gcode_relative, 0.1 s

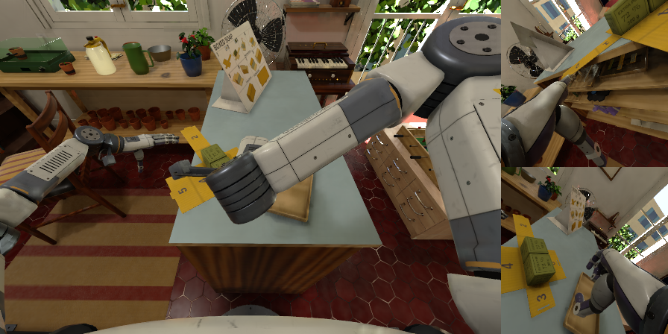R 433 -2 996, 33 -6 -94, 93 -17 34, 36, tips 15 12 112, 15 81 113, 6 44 74, -10 40 66, -21 39 60. L 643 362 809, 16 -20 -97, -62 74 -26, 96, tips 17 31 114, 26 -143 97, 4 -154 102, -18 -145 98, -38 -121 88. Base. Head 0 49. Camera 128 0 1343, 66 0 -75, 0 -100 0

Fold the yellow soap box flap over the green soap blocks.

T1 G91 G1 X0.0 Y0.0 Z0.0 A0.0 B0.0 C0.0 S36.0
T2 G91 G1 X5.4 Y-8.2 Z-6.9 A0.0 B0.0 C0.0 S95.9
